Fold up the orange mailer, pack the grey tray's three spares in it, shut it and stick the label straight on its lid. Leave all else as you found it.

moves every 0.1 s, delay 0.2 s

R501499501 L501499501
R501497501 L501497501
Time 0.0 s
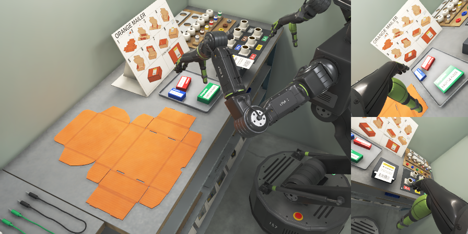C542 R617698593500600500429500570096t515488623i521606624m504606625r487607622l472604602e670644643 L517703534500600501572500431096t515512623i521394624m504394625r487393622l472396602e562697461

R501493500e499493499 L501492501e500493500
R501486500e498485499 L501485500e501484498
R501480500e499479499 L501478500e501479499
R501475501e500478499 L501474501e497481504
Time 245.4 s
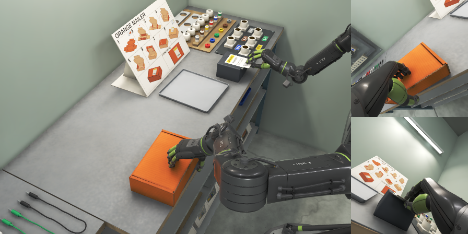C542 R583724588422547542459411522000t515538624i521553625m504553626r487551622l473551610e678667553 L510725441494600503591507459067t514493625i521413625m504408625r488413622l473411609e535645359

R499484501i500492497m501494497l500499500 L493483490500505500500
R498475501r501496498 L488479489500510500500t501495500i500504500m500499500r500503500l500503500
R498471501499501500500t501514495 L486487492499515499500t500489499i500507500m500501500
R498468501r500499500 L484495495499518499500t500496500i500504500m500505500r500504500l500504500e504501489
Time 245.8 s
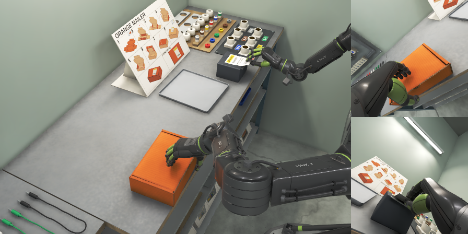C542 R582720588422547542459412522000t516542623i521552625m504553625r488549621l473550609e679666553 L507721439494600503589507454063t515492625i521414625m504414625r488414622l473412609e536643356

R497465500 L484498497499519499500m500505500e503506489
R494469493t501513495 L484500496499519499500t500501500i500502500m500505500r500505500l499504500e502505493
R487477481 L484499496499519500500i500501500m500499500r500503500e501502497
R481485469500499501500 L484498497499519500500t500495500i500503500m500501500r500504500l500504500e500502499
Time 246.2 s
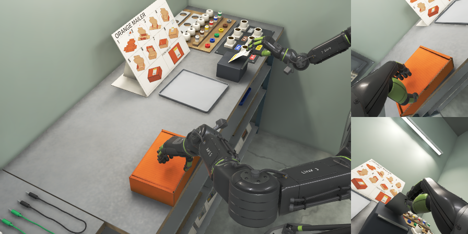C542 R581707589423547542459412523000t516542623i521553625m504552625r488548621l473550609e686661551 L501719437497600503574504432053t515486624i521419625m504417625r488418622l473416609e538643350

R475491459 L484498497499519500500t500497500i500503500m500505500r500503500
R473495455 L484499497499520500500t500496500i500505500m500505500r500505500l500504500
R472496453499500500500 L484499497499520500500t500497500m500505500
R472495453e470505507 L485498497499520500500t500496500i500505500m500505500r500504500l500504500
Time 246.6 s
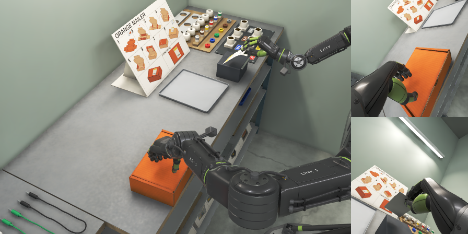C542 R571702572422547541459412523000t516542623i521553625m504552625r488548621l473550609e682661552 L493718435498600502549503413045t515483624i521423625m504422625r488423622l473421609e538645350

R473496453 L485498497499520499500
R473495454500500501500 L485498498499520499500t500496500i500504500m500505500r500504500l500504500
R473497454 L485498498499520500500t500499500i500501500m500502500l500503500
R472496454e453511499 L485498498499520500500t500495499i500502500r500505500l500505500
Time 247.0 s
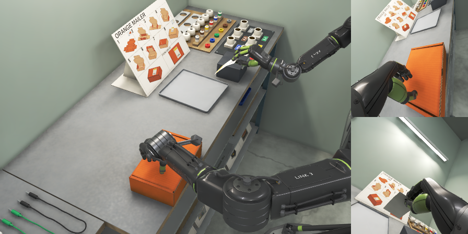C542 R559700552422547541459412524000t516542623i521553625m504552625r488548621l473550609e668665554 L485718434500600501522501402036t515479624i521428625m504427625r488428622l473425609e536652354

R473496454499500500500e452511496 L485498497499519500500t500496500i500504500m500504500
R473495454e451512492 L489498498500515500500t500496500i500502500m500501500
R473496454e451512489 L495498499t500491498i500505499m500503499
R473495454500500501500e450512485 Lt500499500i500501500m500501500
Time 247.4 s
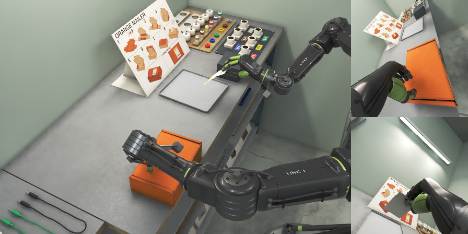C542 R546699532422547541460412525000t516542623i521553625m504552625r488548621l473550609e648670553 L479718433500600500495500400028t516474624i521432625m504430625r488432622l473430609e533657364

R473495454e451513481 Lt500495499i500504500m500502500
R473495454499500501500e453513477 Lt500502501i500499501m500499501
R473496454e454512473 Lt500495499i500502499m500501500
R473496454e456511470 Lt499504501i500498500m500501500
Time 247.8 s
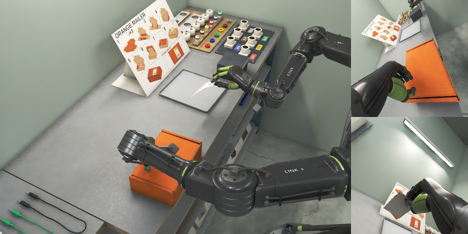C542 R536698515422547541460412525000t516542623i521553625m504552625r488548621l473550609e632674547 L479718433500600500494500400022t516470623i521435625m504432625r488432622l473430609e533657365

R474496454e459510467 L502499500500501500500
R474495455499500501500e461508464
R474496455t501512495i499491496m500494497e464507462
R474498455e467507460
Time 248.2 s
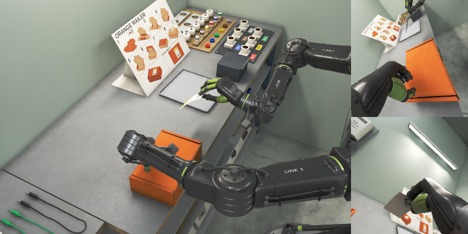C542 R522696492421547540461412527000t516542623i521553625m504552625r488548621l473550609e609680530 L479718433500600500493500400025t515473624i521433625m504432625r488432622l473430609e533657365

R475500454e470506457
R475501454e474506455
R475502454
R475503454e485516450
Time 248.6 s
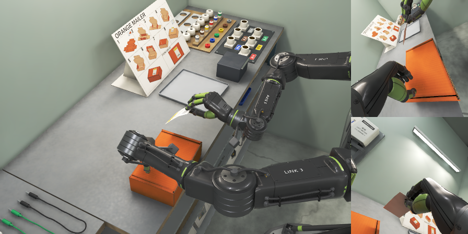C542 R512696474421547540461412527000t516542623i521553625m504552625r488548621l473550609e599682516 L479718433500600500493500400026t515473624i521433625m504432625r488432622l473430609e533657365

R476503454e491522446
R482502465e495515457
R493500484
R500499498
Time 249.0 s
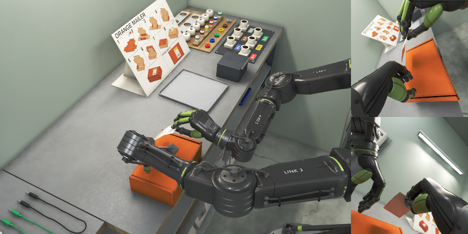C542 R500698454422547540461412527000t516542623i521553625m504552625r488548621l473550609e592688494 L479718433500600500493500400026t515473624i521433625m504432625r488432622l473430609e533657365

hold
hold
hold
hold
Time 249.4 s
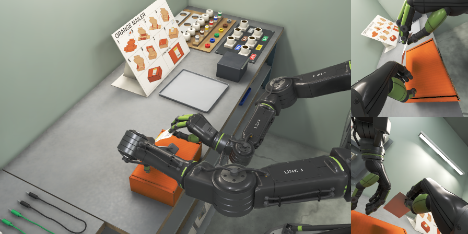C542 R499698452421547540461412527000t516542623i521553625m504552625r488548621l473550609e591689489 L479718433500600500493500400026t515473624i521433625m504432625r488432622l473430609e533657365

hold
R502498501
L502498501
hold
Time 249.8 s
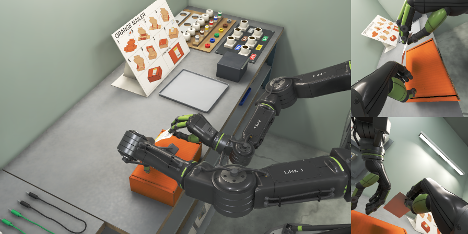C542 R499698452421547540461412527000t516542623i521553625m504552625r488548621l473550609e591689489 L479718433500600500493500400026t515473624i521433625m504432625r488432622l473430609e533657365

hold
R502510500502497499500e505509502
R503520500504494498500e510516505
R503522501504494498500e509515505
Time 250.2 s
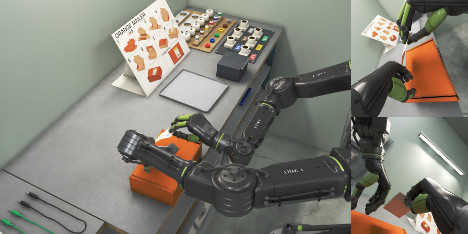C542 R499699452421547540461412526000t516542623i521553625m504552625r488548621l473550609e591689489 L479718433500600500493500400026t515473624i521433625m504432625r488432622l473430609e533657365

R503518501502495499500e508513502
R504516499e509515498
R505514498e507512495 L502499502
R507513497 L506500512
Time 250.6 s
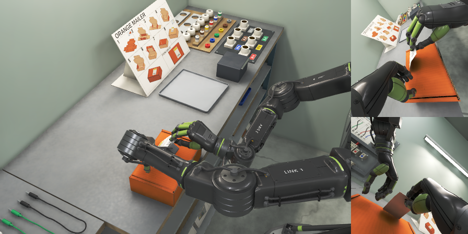C542 R500708452419547536457412519000t516542623i521553625m504552625r488548621l473550609e595696492 L479718433500600500493500400026t515473624i521433625m504432625r488432622l473430609e533657365

R509513497 L510500523
R509513498 L512500530500500501500
R508514498t500512496r500499500e507511494 L511500530
R507514497e509514492 L511500530e498498520
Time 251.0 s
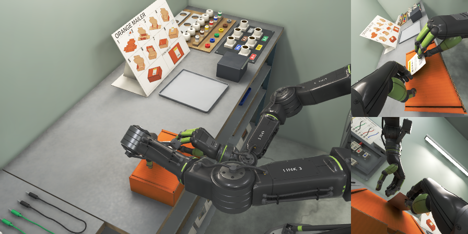C542 R503714451419547535457412519000t516542623i521553625m504552625r488548621l473550609e598700490 L481718440500600500493500400026t515474624i521433625m504432625r488432622l473430609e533657368

R506514497e508512492 L510500527
R504508499 L507499517
hold
hold
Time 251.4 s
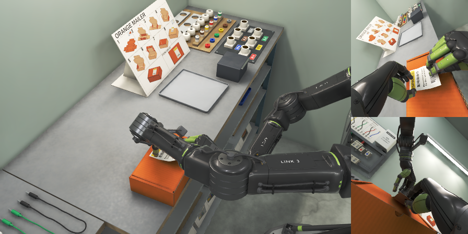C542 R505721450419547536457412519000t515542624i521553625m504552625r488547621l473550609e601705488 L485719452500600500493500400026t515474624i521433625m504432625r488432622l473430609e532657375

hold
R502499501500499500500
L502500502
R502498502500498500500 L505504507
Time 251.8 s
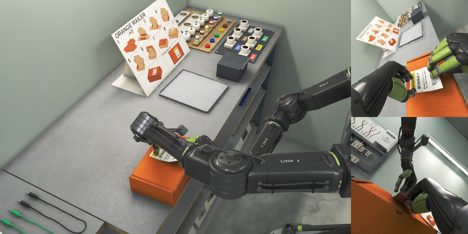C542 R505721450419547535457412519000t515542624i521553625m504552625r488547621l473550609e602706488 L485719452500600500493500400026t515474624i521433625m504432625r488432622l473430609e532657376

R502498502 L509508513
R502499502500499500500 L509511513
L507511509
L504509505
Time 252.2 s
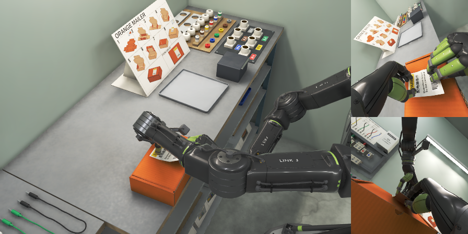C542 R505721450418547534456412518000t515542624i521553625m504552625r488547621l473550609e602706489 L487722456500600500493500400026t515474624i521433625m504432625r488432622l473430609e532658378

L503510502500501500500
L502510500t501498500
hold
Lt501497500m500499501
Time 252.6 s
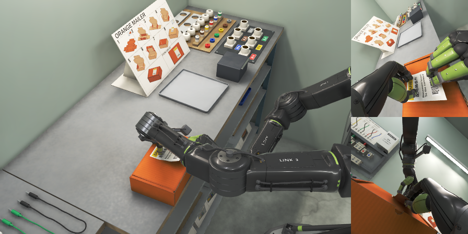C542 R505721450418547534456412517000t515542624i521552625m504552625r488547621l473550609e602706490 L488724458499600500493500400027t515476624i521434625m504433625r488432622l473430609e532660380

Li500498501
Lt501496500
hold
R500499501 Lt501495499i501497501
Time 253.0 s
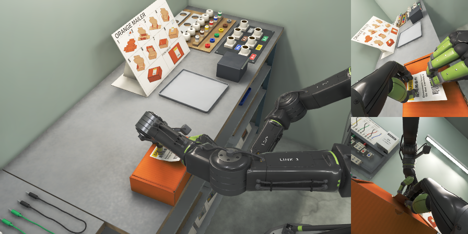C542 R505721450418547533456412517000t515542624i521552625m504552625r488547621l473550609e602706490 L488724458500600500493500400027t515476625i521434625m504434625r488432622l473430609e532660380

Lt501494499
Li501496501m500498501
Lt500494499i500496501
hold
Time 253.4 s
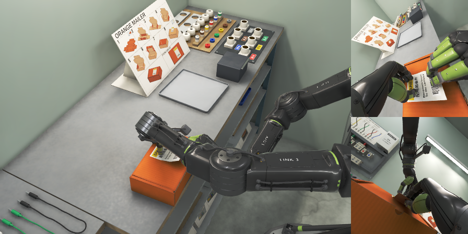C542 R505721450418547533456412517000t515542624i521552625m504552625r488547621l473550609e602706490 L487724458499600501493501400026t515475624i521434625m504434625r488432622l473430609e532660380

Li500495501m499497502
Rt500506498i499496499m500497499 L503510499
Rt499500500i500499500m500499500 Li500494501
Rt500498500i500502500m500502500r500502500l500502500 Lt500498500m500496502
Rt500496500i501505500m500504500r500505500l500505500 Lt500499500
Rt500493500i500510501m500508500r500512500l499512501 Li500494501
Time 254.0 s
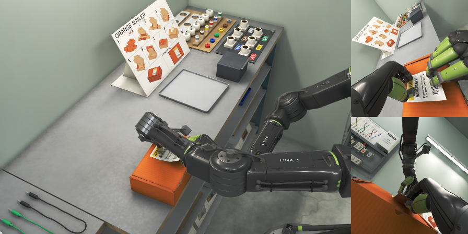C542 R505721450418547533456412517000t515541624i521553625m504553626r488547621l473550609e602706490 L488724458499600501493501400022t515472624i521435625m504434625r488432622l473430609e532660380

Rt500491500i500507500m500507500r500510500l500511500 Li500494501
Rt500492500m500505500r500508500 Lt500500501m500495502
Rt500494500r500505501l500504499 Li500494501
R501499501t500496500 Lt500501500
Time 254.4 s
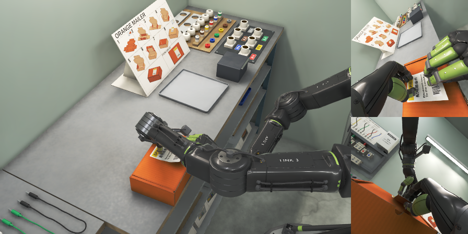C542 R505721450418547533456412517011t515534624i521561626m504559625r488557621l472560610e602706490 L487724458499600501493501400023t515472624i521433625m504434625r488432622l473430609e532660380

Lt500502500m500495502
R502499500t499498501
Rt499499501 Lt500502500m500494502
R503500500 Lt500503500
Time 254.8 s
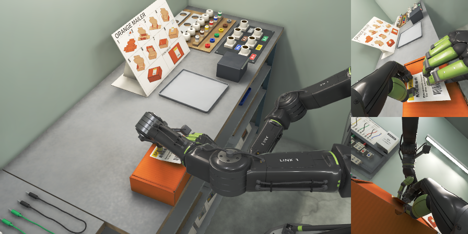C542 R505721450418547533456412517017t516530624i521561625m504561625r488561622l472564609e602706490 L487724458499600501493501400024t515472624i521432625m504434625r488432622l473430609e532660380

R503500500 Lt500503501
R503499499t499500501 Li501496502
R504499499t498500500 Lt499503501m500493503
R504499499 Lt499504501
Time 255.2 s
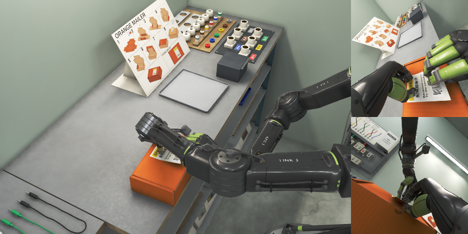C542 R506721450418547534456412517016t516530625i521561625m504561625r488561622l472564609e602706490 L487724458500600502493501400024t515472624i521432625m504434625r488432622l473430609e532660380

R504499499
R505499498
R505499498t500501500 Li500494501
R503500500 Lm499494502
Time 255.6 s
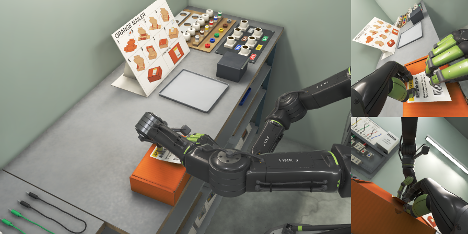C542 R507721450418547533456412517016t514531625i521561625m504561625r488561622l472564609e602706490 L487723458500600502493502400025t515473624i521433626m504433625r488432622l473430609e532660380

Rt501502500
Rt501501500 Lt499504501
Li500494500
Lt499504500
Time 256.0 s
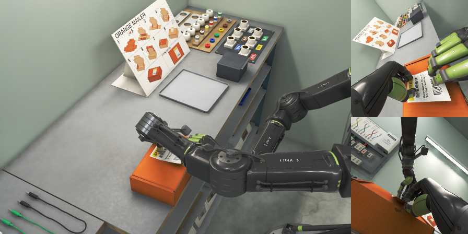C542 R508721449418547533456412517014t515532625i521561625m504561625r488561622l472564609e603707490 L488723458499600502493502400025t515473624i521433626m504432626r488432622l473430609e532660380

R505499499
R512499495 Li500498500
R521498492 Lm500494502
R527496491 Lt500498500i500501500m500499501
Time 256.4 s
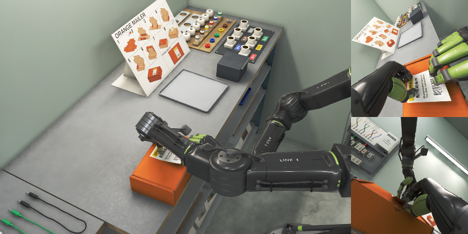C542 R509721449418547533456412517014t515532625i521561625m504561625r488561622l472564609e603707490 L488724458499600501493501400027t515474624i521430625m504433625r488432622l473430609e532660380

R529495498t500497500i500503501m500503500r499503500l500503500 L503505498t501493499i500503500m500501500
R525492511 L503497497t501490498i500505499m501502499
R522490523t500494500i500505500m500505500r500506500l500505500 L509492495m501503499
R521488528t500496500l500504500 L517491492t500505501i500501500m500499500
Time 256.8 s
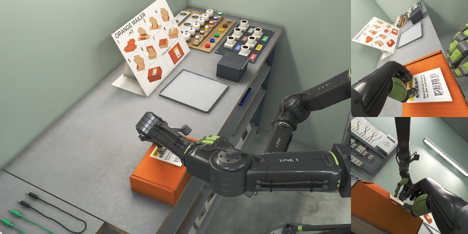C542 R521719448418547533456412517018t515530625i521563626m504564625r487564622l472566609e608711495 L488723458500600501492501400020t515468623i521432625m504433625r488432622l473430609e532660379

R521487529t500494500i500506500m500506500r500506500l500506500 L522496490i500498501m500498501e500491479
R521487529 L519502491e501493484
R520488529t500494500i500506500m500506500r500506500l500506500 L513508495e500501493
R519489530r500504500 L505513499
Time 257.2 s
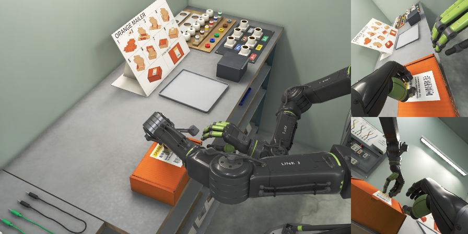C542 R528715459418547533456412517028t515525625i521568625m504569625r488569622l473571609e613711505 L494722455500600500492500400023t515472624i521433625m504433625r488432622l473430609e532657372

R519489530t500494500i500506500m500505500r500505500l500505500e517492529 L502512500
R519487530e518487529
R514492523 L501505499
R506497511l500501500 L502496498t499501501
